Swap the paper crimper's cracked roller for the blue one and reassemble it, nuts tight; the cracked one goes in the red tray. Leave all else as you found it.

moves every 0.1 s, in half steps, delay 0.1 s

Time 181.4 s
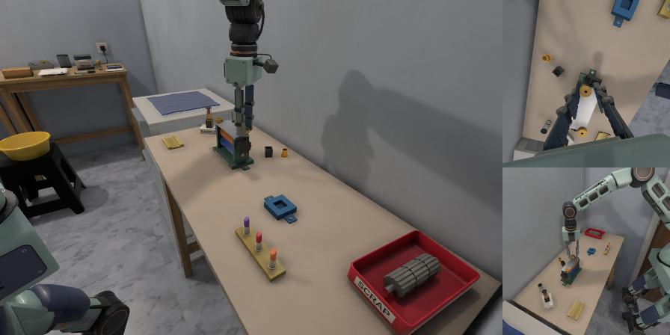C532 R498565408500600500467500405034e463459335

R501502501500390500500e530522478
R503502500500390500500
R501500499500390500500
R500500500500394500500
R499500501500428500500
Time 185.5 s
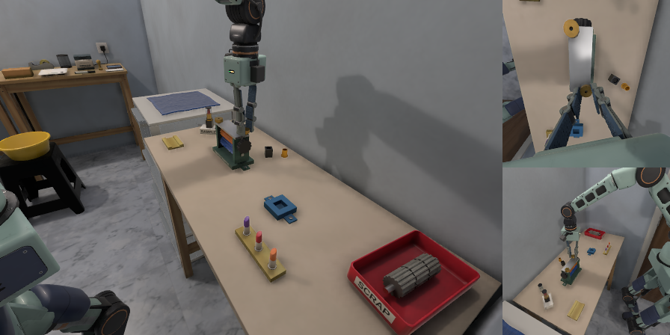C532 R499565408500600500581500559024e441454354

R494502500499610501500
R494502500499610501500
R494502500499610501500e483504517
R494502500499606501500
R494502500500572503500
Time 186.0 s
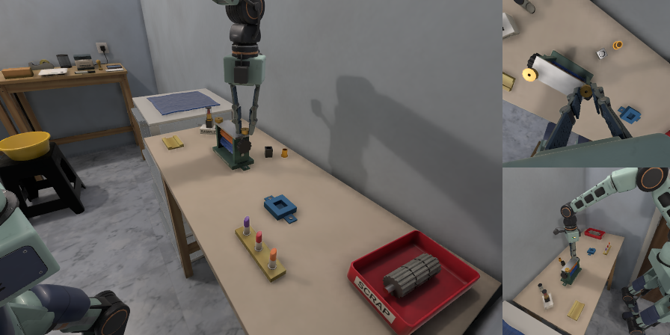C532 R499565408501600500595499469024e437455359

R494502500500530503500
hold
hold
R494502500500498503510
hold
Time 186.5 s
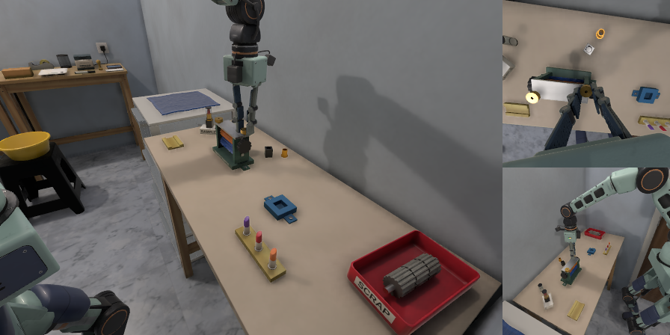C532 R499565408501600500580499440024e435456360

hold
hold
R501500499500484500500
R500500500500444500500
R500500500500410500500
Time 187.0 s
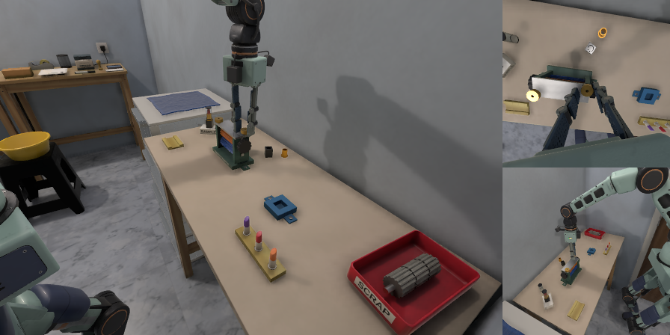C532 R498565408500600500583500444034e435456360

R501500501501396499500
R501498501501394499500
R500498500500396500500
R500500500500398500500
R500502500500398500500
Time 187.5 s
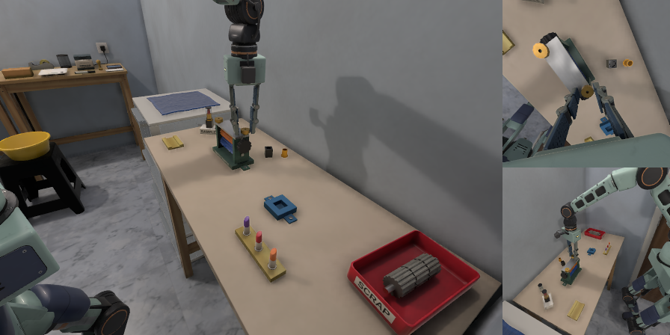C532 R498565408500600500594500533034e440454355

R499500499500398500500
R501500499501398501500
R501500499501396501500
R501500501500396500500e526500477
R499500501500398500500
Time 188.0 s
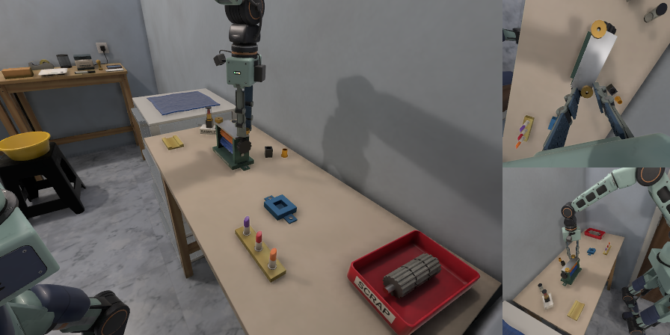C532 R498565408500600500525500597034e446454350

R500500500500396500500
R501500499500396500500
R500500500500398500500
R500500500500398500500
R500500500500396500500
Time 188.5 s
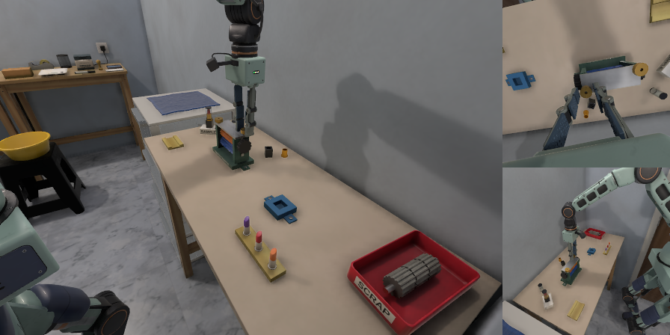C532 R498565408500600500427500568034e453455344

R501500499500396500500
R501500499500396500500
R500500500500414500500
R499500501500454500500
hold
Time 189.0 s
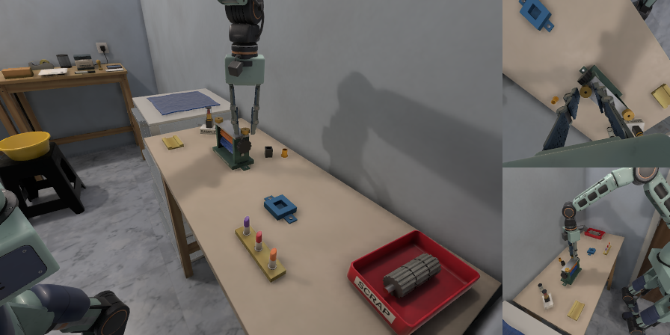C532 R498565408500600500400500491034e457456341

R500500500
hold
R500500500500500500475
hold
hold
hold
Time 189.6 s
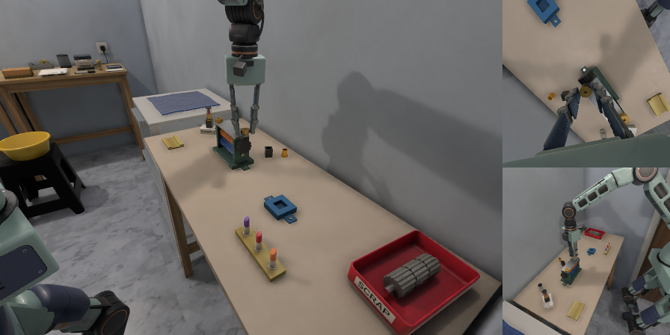C532 R498565408500600500401500485028e457456341

hold
hold
R497500500500516500500
R497500500500556500500e493498505
R497500500501590501500
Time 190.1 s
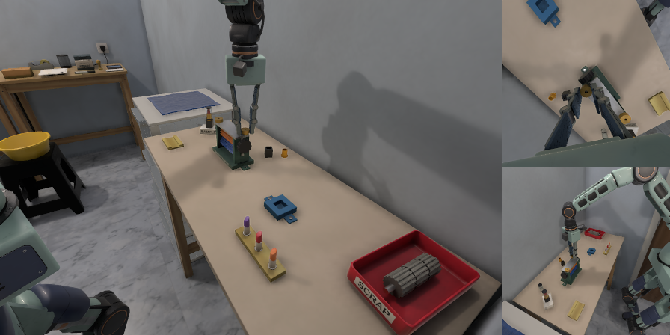C532 R498565408500600500401500490024e457456341

R497500500501604501500
R497500500500606500500
R497500500499604501500
R497500500499604501500
R496500499500606500500
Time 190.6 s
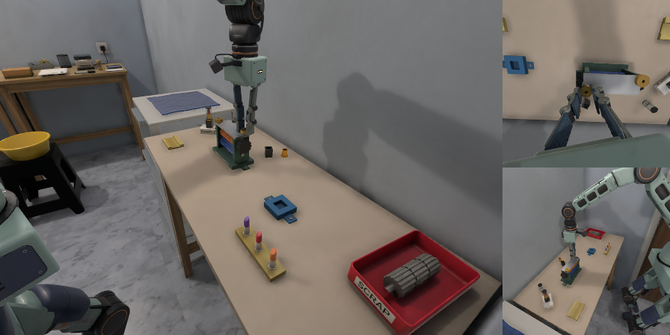C532 R499565408500600500431500573024e452455345

R496500499500606500500
R496500499500604503500
R496502499501606501500
R494502500500604500500
R494502500499604501500
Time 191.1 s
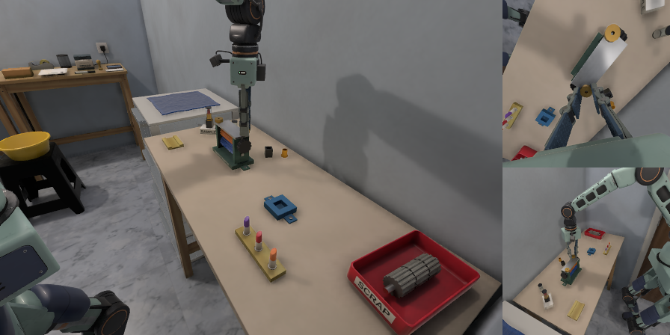C532 R499565408500600500522500597024e446454350

R494502500500604503500
R500500500500474500500
hold
hold
hold
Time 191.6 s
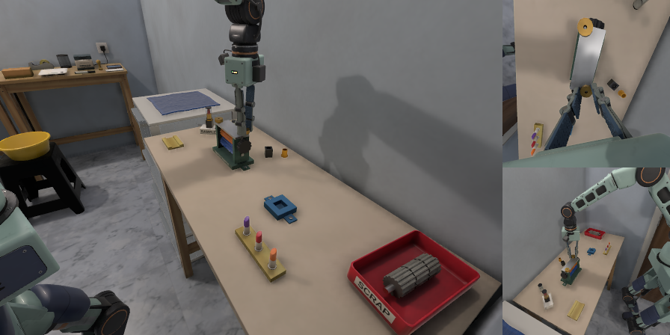C532 R499565408501600500549500587024e444454352

hold
R500500500500512500500
R500500500500524500500
R500500500501530501500
R500500500501530501500
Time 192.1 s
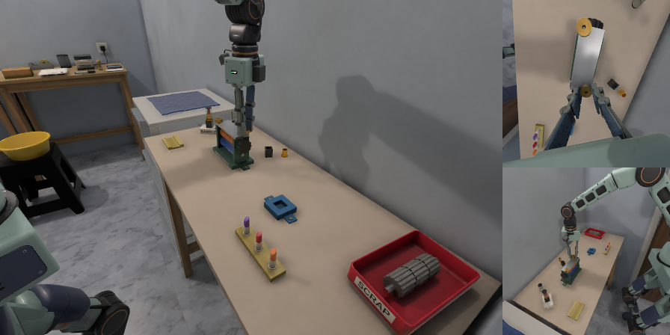C532 R499565408500600500557500582024e443454352

R500500500500520500500
hold
hold
R500500500500504500521
hold
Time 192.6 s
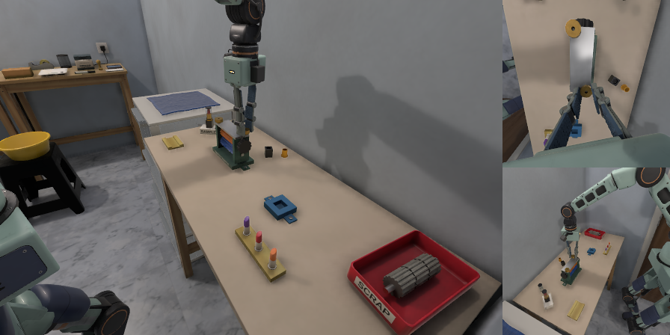C532 R499565408500600500565500576024e443454353

hold
hold
hold
hold
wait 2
R500476500500500500540
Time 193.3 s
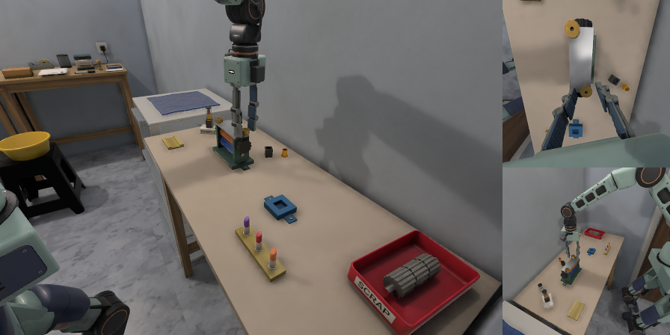C532 R499565408500600500566500575045e443454353

R497450497500500500540
R488426487500500500540
R477416474500500500540
R462422458500500500540
R453440447500500500540
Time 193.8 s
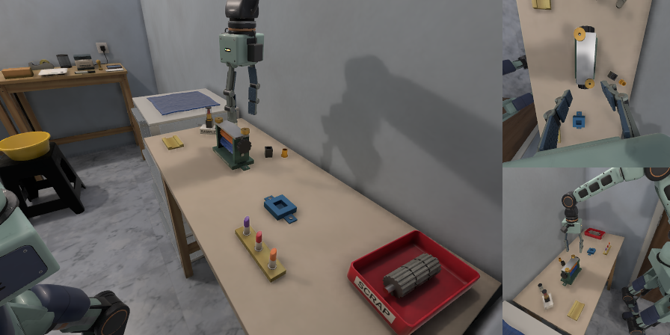C532 R496551405500600501566499575076e438447347

R458458451499500501540
R470472465499500501534
R486486482
hold
R500502500
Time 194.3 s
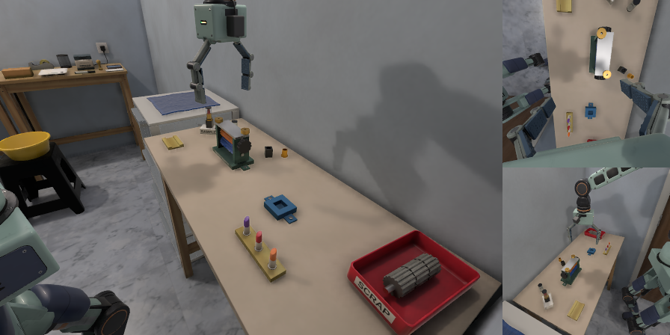C532 R487539395501600501566499575138e428438336

hold
hold
hold
hold
hold
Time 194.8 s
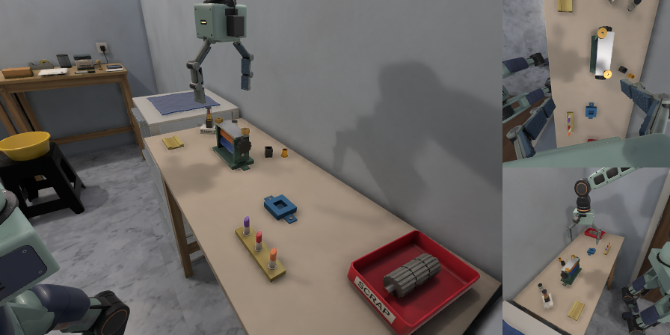C532 R487540395500600501566500575138e428438336

hold
hold
hold
hold
hold
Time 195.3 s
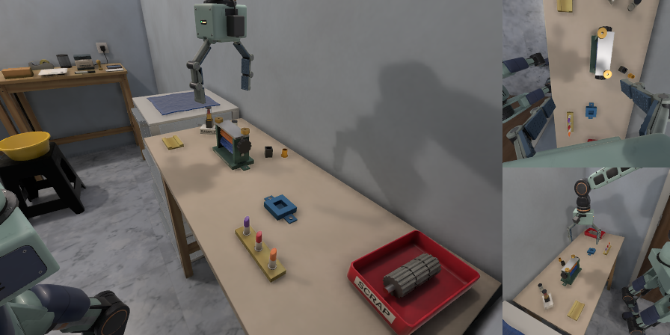C532 R487540395500600500566500575138e428438336

done
